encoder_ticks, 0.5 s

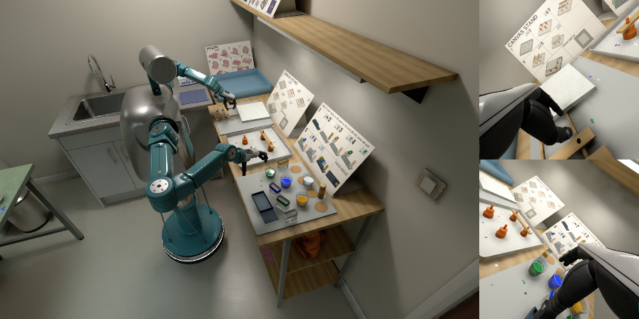R joints 114 100 -110 135 70 -44 22, 403 -344 1072, 19 7 -98, 92 33 21, 96, tips 15 -12 123, 21 106 124, 4 106 125. L joints 106 79 -118 120 50 -50 59, 460 362 982, 0 0 -100, -100 -2 0, 15, tips 15 -25 124, 16 -68 126, 6 -43 74. Torso joints 356. Base. Camera 169 -1118 1832, 16 73 -66, 96 -27 -6
3339,3191,800,3580,2849,1544,2295,96,15,-12,123,21,106,124,4,106,125,3257,2942,701,3413,2622,1482,2718,15,15,-25,124,16,-68,126,6,-43,74,356,0,0,2048

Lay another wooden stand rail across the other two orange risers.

3340,3191,800,3581,2848,1543,2295,96,15,-12,123,21,106,124,4,106,125,3256,3068,716,3373,2715,1541,2511,15,15,-26,124,15,-67,126,6,-43,74,356,0,0,2048
